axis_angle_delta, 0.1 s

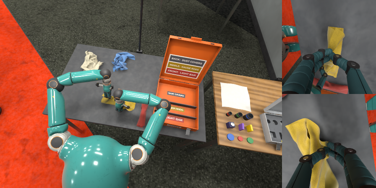R 425 -39 43, -2 0 -100, -94 35 2, 0, tips 0 -6 145, 12 3 146, -12 4 146. L 482 64 112, -20 -1 -98, 98 -1 -20, 0, tips 0 7 145, 12 0 145, -12 -3 147. Base. Camera 21 -215 1124, 46 3 -89, 16 -99 5

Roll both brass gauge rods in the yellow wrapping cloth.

right position: -0.3 -1.5 0.9; rotation: -0.04 0.27 0.96 4.2; thumb: 0.0 2.5 -1.6; index: 0.0 -2.0 -1.1; middle: 0.0 -2.0 -1.1
left position: 0.0 0.0 0.0; thumb: 0.0 -2.5 -1.5; index: 0.0 1.5 -0.9; middle: 0.0 2.1 -1.2
base: 0.0 0.0 0.0
